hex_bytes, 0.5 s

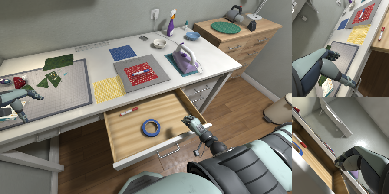R 212 614 308, -40 65 65, -35 -76 54, 0, tips 12 37 104, 17 43 105, 3 42 105, -11 43 102. L -418 380 244, 1 100 -1, 3 -1 -100, 81, tips 13 10 103, 18 -89 104, 3 -89 105, -11 -90 102. Base. Head -22 52. Camera 736, 0 79 61, 100 0 0

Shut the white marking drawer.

8826466408028147EAFFF7DD71F85F81888D83F7F9847823800800800800800800800800800000800800800800800800800800800800800800800800800800800
